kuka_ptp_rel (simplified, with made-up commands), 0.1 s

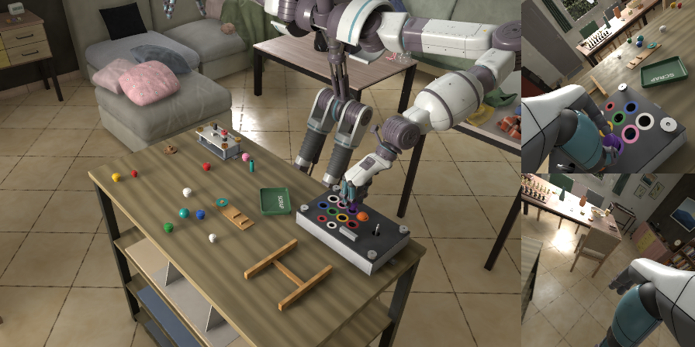R joints 114 98 -61 138 -97 99 -119, 419 -458 1312, -1 0 -100, 90 -44 -1, 119, tips 21 -14 152, 30 130 154, 6 130 155. L joints 64 104 -69 118 79 -29 14, 499 568 991, 0 0 -100, -99 15 0, 11, tips 22 -38 153, 24 -82 155, 9 -56 78. Torso joints 517. Base. Camera 1390 1165 1862, -52 -61 -60, -76 65 0

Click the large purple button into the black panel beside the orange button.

R: PTP_REL {A1 -0.01, A2 -0.06, A3 0.00, A4 0.00, A5 -0.02, A6 0.03, A7 0.04}
L: PTP_REL {A1 -0.01, A2 -0.03, A3 0.00, A4 -0.05, A5 0.04, A6 0.00, A7 -0.05}
L: GRIP(0.0)
